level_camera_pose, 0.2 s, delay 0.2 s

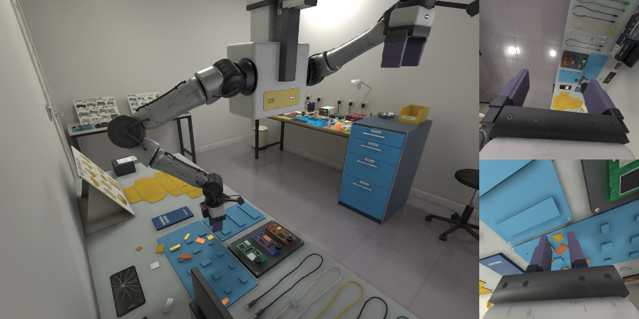R -104 585 704, 0 100 -1, 40 0 -91, 30. L 379 14 583, 0 100 0, -80 0 -59, 94. Base. Camera 1449, -1 40 91, 100 2 0
R474646426500600499540500409030 L595503396500600500420500441094 B500500500

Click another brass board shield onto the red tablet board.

R471651427500600499555500416030 L595504396500600500420500440094
